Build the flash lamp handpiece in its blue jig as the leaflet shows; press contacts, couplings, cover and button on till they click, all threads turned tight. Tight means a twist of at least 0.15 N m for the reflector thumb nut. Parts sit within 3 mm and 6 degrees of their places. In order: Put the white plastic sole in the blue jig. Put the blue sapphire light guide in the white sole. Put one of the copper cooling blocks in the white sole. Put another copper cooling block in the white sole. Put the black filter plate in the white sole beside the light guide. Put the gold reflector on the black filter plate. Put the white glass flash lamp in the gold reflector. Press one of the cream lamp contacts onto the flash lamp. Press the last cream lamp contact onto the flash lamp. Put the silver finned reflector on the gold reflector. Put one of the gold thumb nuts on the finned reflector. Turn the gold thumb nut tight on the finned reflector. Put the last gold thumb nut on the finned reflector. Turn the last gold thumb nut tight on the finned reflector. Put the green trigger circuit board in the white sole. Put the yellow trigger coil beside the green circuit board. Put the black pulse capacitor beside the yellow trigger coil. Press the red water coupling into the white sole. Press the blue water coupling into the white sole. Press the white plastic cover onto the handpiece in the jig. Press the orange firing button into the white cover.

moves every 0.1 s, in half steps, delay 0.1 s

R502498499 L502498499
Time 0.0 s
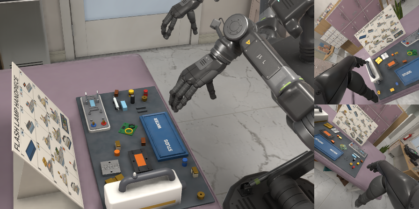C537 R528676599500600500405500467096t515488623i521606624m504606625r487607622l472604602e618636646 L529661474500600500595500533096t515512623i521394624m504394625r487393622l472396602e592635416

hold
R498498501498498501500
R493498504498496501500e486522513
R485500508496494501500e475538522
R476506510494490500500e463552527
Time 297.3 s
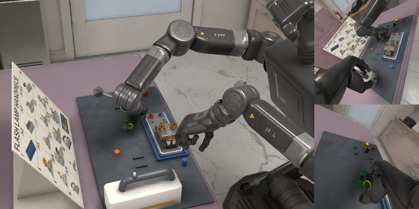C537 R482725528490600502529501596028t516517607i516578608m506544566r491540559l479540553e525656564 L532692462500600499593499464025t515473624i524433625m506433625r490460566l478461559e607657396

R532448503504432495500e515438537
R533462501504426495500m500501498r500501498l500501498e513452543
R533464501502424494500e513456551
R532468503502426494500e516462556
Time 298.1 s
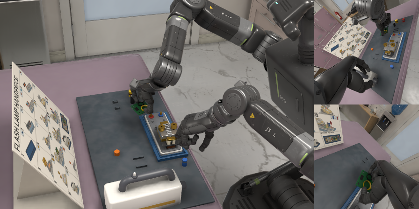C537 R494710528497600497441500580029t516518607i516578608m506545563r490543556l478542551e531639582 L532692462500600500593500464025t515473624i524433625m506433625r490460566l478461559e607658396

R533508501497424497500e511510572
R533514501496426499500e514512570
R535518501494424500500
R534520503494426500500
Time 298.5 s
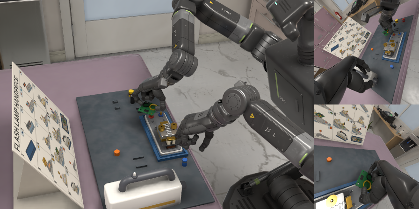C537 R502712528500600495406502533029t516517607i516578608m506545563r490543555l478542551e534642600 L532692462500600500593499464025t515473624i524433625m506433625r490460566l478461559e607658396

R532522503494428500500 L501498502
R529522500496432501500e519532567
R525528501496444501500e516530554
R518536501496462501500e508528531
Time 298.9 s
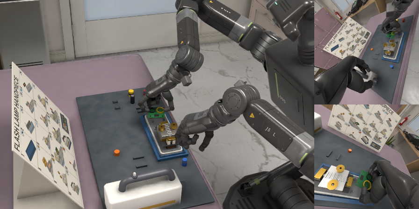C537 R508717528503600492401502485029t516517607i516578608m506545563r490543555l478542551e537648614 L532692462500600499593499464025t515473624i524433625m506433625r490460566l478461559e607657396

R512534501498480499500
hold
hold
R502496501498500499500
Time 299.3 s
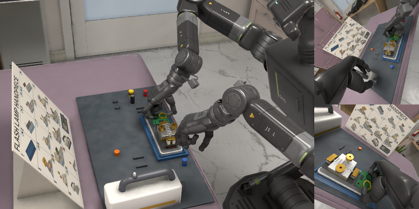C537 R509722528504600492404502472029t516517607i516578608m506545563r490543555l478542551e537651616 L532692462500600499593499464025t515473624i524433625m506433625r490460566l478461559e607658396

hold
hold
hold
R502500501494498500500
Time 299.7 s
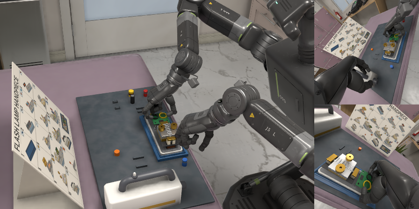C537 R509722528505599491404502472029t516517607i516578608m506545563r490543555l478542551e538651616 L532692462500600499593499464025t515473624i524433625m506433625r490460566l478461559e607658396

R502502499490496499500
R504506501492498500500
R502508499
R502510501
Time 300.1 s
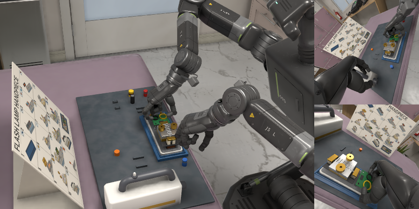C537 R510723528505599486404501471029t516517607i516578608m506545563r490543555l478542551e538654618 L532692462500600499593499464025t515473624i524433625m506433625r490460566l478461559e607658396

R502508501
R502508501
R502508501t499506498i502491497
R502510501
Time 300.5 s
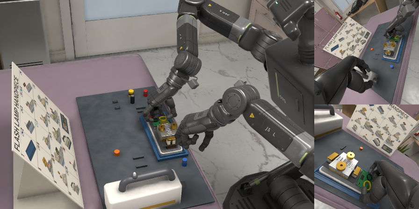C537 R510725528505599486404501470028t516518607i516578608m506545563r490543555l478542551e538655618 L532692462500600499593499464025t515473624i524433625m506433625r490460566l478461559e607658396

R502510501
R502498501
hold
hold
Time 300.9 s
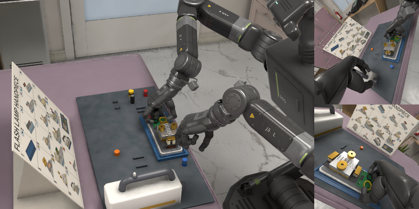C537 R510725528505599486404501471028t517518607i517577607m506545563r490543555l478542551e538655618 L532692462500600499593499464025t515473624i524433625m506433625r490460566l478461559e607658396

hold
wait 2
R501492502
R501488502
hold
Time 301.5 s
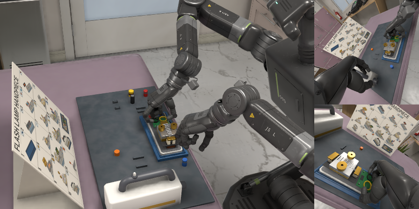C537 R510725528505599486404501471028t517518607i517577607m506545563r490543555l478542551e538655618 L532692462500600499593499464025t515473624i524433625m506433625r490460566l478461559e607658396

hold
hold
hold
R502498501498500499500
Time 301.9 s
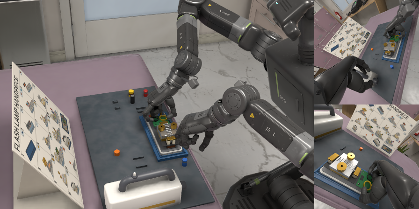C537 R510724528505599486404501471028t517518607i517577607m506545563r490543555l478542551e538654618 L532692462500600499593499464025t515473624i524433625m506433625r490460566l478461559e607658396

R500500500496500499500
R499504502
R502508501
R502510501
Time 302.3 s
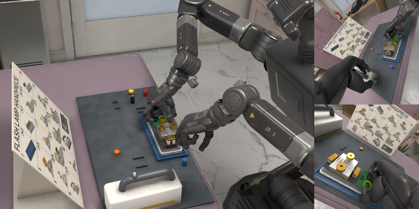C537 R510725528506599484404501471028t517518607i517577607m506545563r490543555l478542551e538656619 L532692462500600499593499464025t515473624i524433625m506433625r490460566l478461559e607658396

R502508501
R501496502
hold
hold
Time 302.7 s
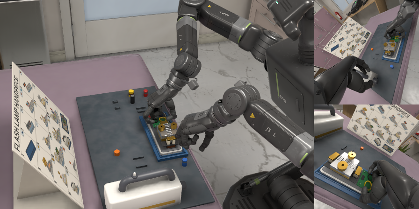C537 R510726527506599485405501470026t516519607i518576607m506545563r490543555l478542551e538656619 L532692462500600499593499464025t515473624i524433625m506433625r490460566l478461559e607658396

hold
Ri500494499
R499496504
Ri499495499
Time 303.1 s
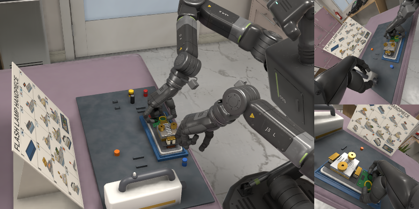C537 R510726527506599485405501470026t516519607i518576607m506545563r490543555l478542551e538656619 L532692462500600499593499464025t515473624i524433625m506433625r490460566l478461559e607657396

R499498502t500504499
hold
R499500504t501503499
R499502504i500496498
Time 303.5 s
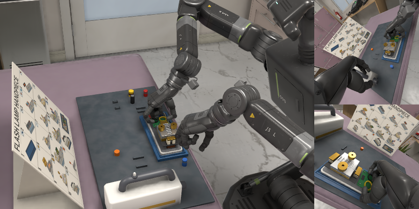C537 R510726527506599485405501470026t515519607i517576608m506545563r490543555l478542551e538656619 L532692462500600499593500464025t515473624i524433625m506433625r490460566l478461559e607657396

Ri500496499r500500501
R501502504t499504499i500496499l500500501
Rm500500501
hold
hold
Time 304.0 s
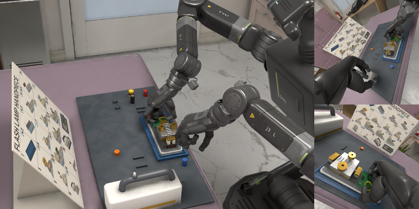C537 R510726527505599484405501470025t517519606i517574607m506545564r490543557l478542551e538656619 L532692462500600499593500464025t515473624i524433625m506433625r490460566l478461559e607658396

R502498501500500500500
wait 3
R502498501
hold
hold
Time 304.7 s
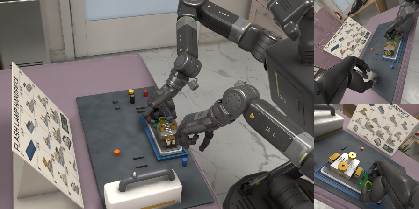C537 R510726527505599484405501470024t517520606i517573607m506545564r490543557l478542552e537656618 L532692462500600499593499464025t515473624i524433625m506433625r490460566l478461559e607658396

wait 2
R501500504t499502500i500498500
R500500506t500499500i500500501
Rt499499500i500501500
R500502506t498498501i499502500
R501500504t498498501i500503499
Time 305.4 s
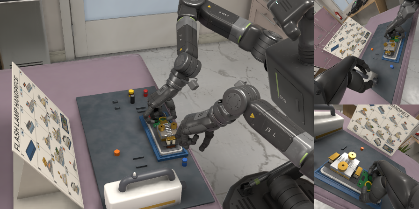C537 R510726527505599484405500470025t517519606i517574608m506545564r490543557l478542552e538656618 L532692462500600499593500464025t515473624i524433625m506433625r490460566l478461559e607658396

Rt498497502i499503500
Rt497490510i498510510m500499504r500498503l501498502
R502496501t497488511i498511512m500500506r500499504l500499503
Ri499508509m500500506r500500504l501498505
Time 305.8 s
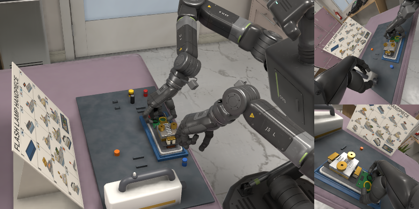C537 R509725527505599484405500470035t515514614i515585616m506544567r490542559l478540553e538656619 L532692462500600499593500463025t515473624i524433625m506433625r490460566l478461559e607657396

Rt498489505i501501502m500500506r500499503
Rt500499500r500499502l500500502
R502496501t501502499m500499503r500500502l500500502
Ri500499500r500500502
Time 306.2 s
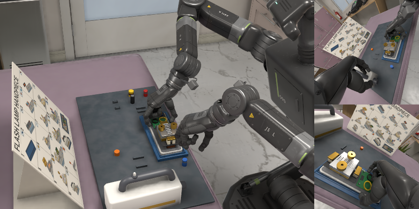C537 R510726528506599484405501470043t514507618i516586618m506544573r490541562l478540557e538656619 L532692462500600499593499463025t515473624i524433625m506433625r490460566l478461559e607658396

R498486508500498500500t501500502i499501503l501499503
R491468518502494501500r500500502l500500502
R478456542503488503500i500501502r500500502l500500501
R464456569505480505500
